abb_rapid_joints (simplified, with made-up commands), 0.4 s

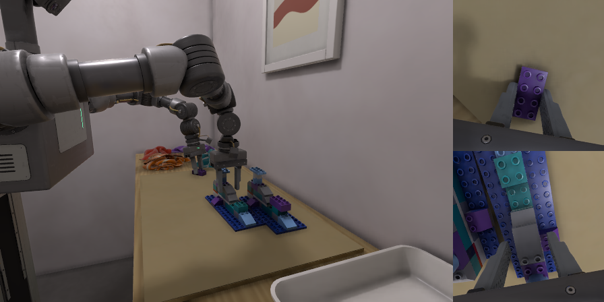R joints 102 -6 -113 71 -70 19 70, 559 10 81, 0 0 -100, -99 -16 0, 50. L joints 100 58 -118 102 -58 2 -94, 516 401 31, 14 -15 -98, -74 -68 0, 31. Torso joints 658. Base. Camera 362 -729 361, 24 95 -20, 97 -25 -1
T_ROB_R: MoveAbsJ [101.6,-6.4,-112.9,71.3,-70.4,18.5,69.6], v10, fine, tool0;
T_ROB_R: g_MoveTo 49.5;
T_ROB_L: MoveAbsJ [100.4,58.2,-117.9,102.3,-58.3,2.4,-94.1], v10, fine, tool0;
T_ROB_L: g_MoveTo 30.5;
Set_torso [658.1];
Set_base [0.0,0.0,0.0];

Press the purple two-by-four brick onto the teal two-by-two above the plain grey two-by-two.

T_ROB_R: MoveAbsJ [106.8,-3.0,-111.9,81.2,-69.7,19.8,75.6], v100, fine, tool0;
T_ROB_L: MoveAbsJ [105.7,58.5,-116.5,104.6,-63.5,5.3,-92.1], v100, fine, tool0;
T_ROB_L: g_MoveTo 0.0;
